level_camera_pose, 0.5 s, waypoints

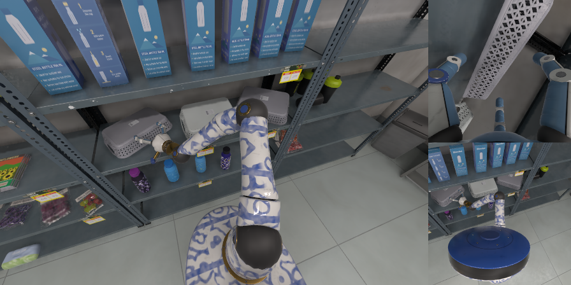R -315 600 563, -73 25 64, -18 -97 18, 126, tips 0 -71 147, 62 35 147, -62 35 147. Base. Camera 1062, 0 75 66, 100 0 0
R421650391427525564482403518126t500500500i500500500m500500500 B500500500

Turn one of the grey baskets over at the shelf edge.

R412652399426516565488401512094t500514500i484491500m516491500
